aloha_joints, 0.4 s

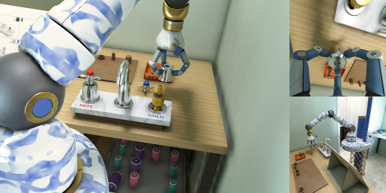R joints 40 49 29 79 -25 59 -80, 575 -206 952, 0 0 -100, 26 96 0, 40, tips 0 -30 133, 24 13 132, -24 13 132. Torso joints 584. Base. Camera -282 -191 1372, 85 4 -52, 11 -99 10
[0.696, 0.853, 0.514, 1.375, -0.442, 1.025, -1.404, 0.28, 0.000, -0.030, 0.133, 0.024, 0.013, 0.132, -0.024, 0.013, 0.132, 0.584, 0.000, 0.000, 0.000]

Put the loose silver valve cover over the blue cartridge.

[0.840, 0.600, 0.581, 1.653, -0.376, 1.004, -1.438, 0.17, 0.000, -0.023, 0.130, 0.013, 0.008, 0.127, -0.013, 0.008, 0.127, 0.583, 0.000, 0.000, 0.000]
